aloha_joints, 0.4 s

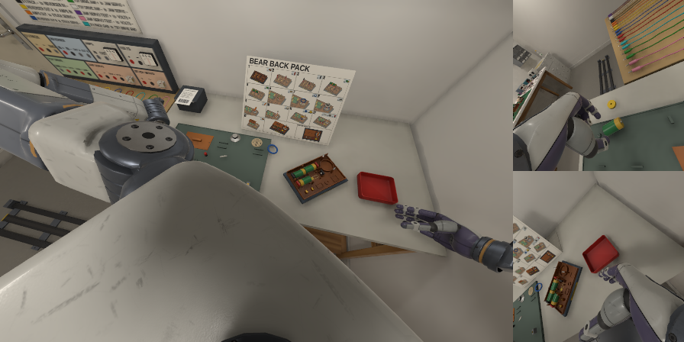R joints 50 60 -66 104 -78 47 -119, 488 -140 146, -35 84 -41, 80 4 -61, 96, tips 15 -12 123, 21 106 124, 4 106 125, -13 107 122, -28 104 102. L joints 64 122 -113 119 -123 76 -27, 62 619 74, -1 -2 -100, 80 -60 0, 22, tips 15 -21 124, 15 -73 125, 6 -44 74, -10 -40 66, -21 -39 59. Torso joints 759. Base. Head 47 60. Camera 95 49 633, 33 36 -87, 74 -68 0
[1.113, 2.121, -1.975, 2.073, -2.140, 1.324, -0.471, 0.23, 0.015, -0.021, 0.124, 0.015, -0.073, 0.125, 0.006, -0.044, 0.074, -0.010, -0.040, 0.066, -0.021, -0.039, 0.059, 0.864, 1.051, -1.155, 1.818, -1.370, 0.812, -2.077, 1.00, 0.015, -0.012, 0.123, 0.021, 0.106, 0.124, 0.004, 0.106, 0.125, -0.013, 0.107, 0.122, -0.028, 0.104, 0.102, 0.759, 0.000, 0.000, 0.000, 0.826, 1.055]

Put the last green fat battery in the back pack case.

[1.101, 2.129, -1.981, 2.062, -2.165, 1.292, -0.495, 0.23, 0.015, -0.021, 0.124, 0.015, -0.073, 0.125, 0.006, -0.044, 0.074, -0.010, -0.040, 0.066, -0.021, -0.039, 0.060, 0.865, 1.050, -1.155, 1.817, -1.370, 0.813, -2.077, 1.00, 0.015, -0.012, 0.123, 0.021, 0.106, 0.124, 0.004, 0.106, 0.125, -0.013, 0.107, 0.122, -0.028, 0.104, 0.102, 0.759, 0.000, 0.000, 0.000, 0.826, 1.055]
